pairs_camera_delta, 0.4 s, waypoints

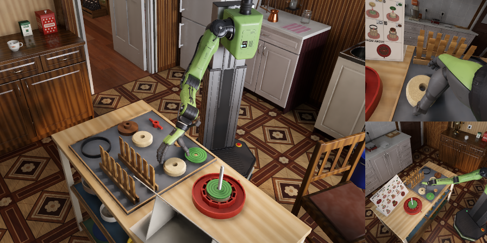R -36 169 1478, 11 96 25, -90 20 -39, 96, tips 15 -20 119, 21 114 120, 4 114 121, -12 115 117. Base. Camera 1093, 3 -80 -59

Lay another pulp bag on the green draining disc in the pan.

position x=+0 y=+35 z=+24 rotation rx=+0.2 ry=-2.3 rz=-1.6 thumb thumb_x=+0 thumb_y=+0 thumb_z=+0 index index_x=+0 index_y=+0 index_z=+0 middle middle_x=+0 middle_y=+0 middle_z=+0 ring ring_x=+0 ring_y=+0 ring_z=+0 | base forward=+0 left=+0 turn_left=+0.0
